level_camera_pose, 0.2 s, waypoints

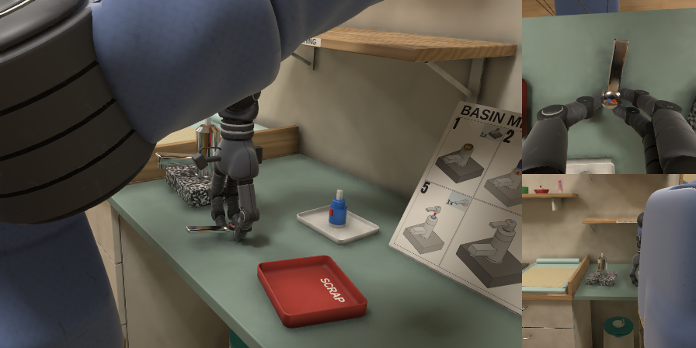R -37 415 864, -1 100 0, -47 0 88, 22, tips 0 -22 176, 15 27 178, -15 17 176. Camera 439, 1 34 94, 100 -3 0
R491604466499600500453500588022t500500500i500500500m500500500

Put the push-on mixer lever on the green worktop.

R491604466500600500453500588007t500506498i500492498m500497499
